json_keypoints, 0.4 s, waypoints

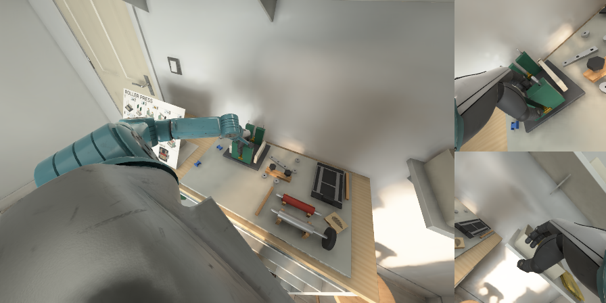R 449 -291 1183, 43 20 -88, 80 37 47, 40, tips 15 19 124, 24 74 126, 6 74 125. L 448 407 987, 1 -1 -100, -92 -39 0, 39, tips 15 -20 125, 24 -74 126, 7 -74 126. Base. Head 51 47. Camera 80 62 1501, 43 53 -73, 78 -62 0
{"right": {"points": [398.0, -314.5, 1288.4, 425.3, -302.0, 1168.4, 473.4, -279.4, 1196.9], "thumb": [15.4, 19.0, 124.4], "index": [23.6, 74.3, 125.5], "middle": [6.1, 74.3, 125.2]}, "left": {"points": [447.2, 408.2, 1107.3, 420.7, 395.6, 987.2, 475.2, 419.1, 987.4], "thumb": [14.6, -19.8, 124.5], "index": [23.8, -74.0, 125.8], "middle": [6.9, -74.3, 125.7]}, "base": [0.0, 0.0, 0.000], "head": [0.897, 0.821]}

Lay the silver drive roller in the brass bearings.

{"right": {"points": [397.8, -314.6, 1288.2, 425.2, -302.1, 1168.2, 473.2, -279.5, 1196.6], "thumb": [15.2, 18.4, 124.5], "middle": [6.0, 73.8, 125.4]}, "left": {"points": [452.0, 372.2, 1170.2, 427.0, 361.2, 1048.9, 487.1, 386.4, 1051.8], "thumb": [14.6, -17.1, 124.5], "index": [23.8, -76.3, 125.8], "middle": [6.8, -76.7, 125.7]}}
